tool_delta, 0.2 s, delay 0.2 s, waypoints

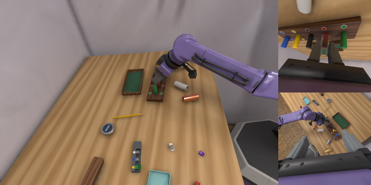R 146 96 747, -39 73 -56, -81 2 59, 94. L 7 447 563, -47 81 35, -60 0 -80, 24. Camera 512, -11 67 73, 99 17 0

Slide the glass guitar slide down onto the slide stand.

R500500500 L505500506500500500493
